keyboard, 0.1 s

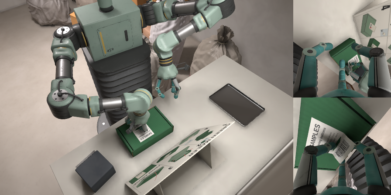R -87 861 539, -13 97 19, -54 -23 81, 41, tips 0 -28 146, 24 14 149, -27 16 149. L 73 784 649, 13 91 -40, 59 -40 -70, 56, tips 0 36 146, 31 -18 146, -32 -18 147. Base. Camera 937, -4 78 63, 100 5 0

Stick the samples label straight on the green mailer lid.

R> z25 index 5 3 -1 middle -5 3 0
